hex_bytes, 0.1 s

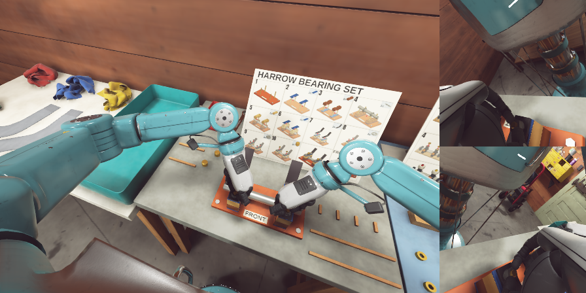R 172 484 196, 0 100 0, -99 0 -16, 5, tips 16 33 107, 18 60 108, 7 45 63. L 47 483 247, 1 100 1, -49 0 87, 4, tips 20 -33 107, 18 -61 109, 6 -45 63. Base. Camera 565, 0 75 66, 100 0 0

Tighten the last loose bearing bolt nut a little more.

8008008008017F48A4FFF8008008008008008008008008007FB7F87FE8037FB8C7FFF800800800800800800800800800800800800
